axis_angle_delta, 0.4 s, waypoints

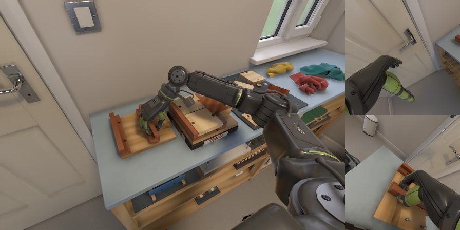R 481 -151 63, 1 4 -100, 2 100 4, 13, tips 16 33 124, 24 60 125, 7 60 125, -10 43 56, -22 42 51. L 480 329 318, 0 0 -100, -100 0 0, 96, tips 15 12 123, 21 -106 124, 4 -106 125, -13 -107 122, -28 -104 102. Base. Camera 96 -37 512, 65 -33 -69, -45 -89 0

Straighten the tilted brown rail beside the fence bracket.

right position: 0.0 0.0 0.9; rotation: -0.02 -0.94 0.35 0.1; gripper: 0.0; thumb: 0.4 3.6 -1.7; index: -0.4 -1.8 -0.8; middle: -0.2 -1.8 -1.0; ring: 0.0 0.0 0.0; little: 0.0 0.0 0.0
left position: 0.0 0.0 0.0
base: 0.0 0.0 0.0
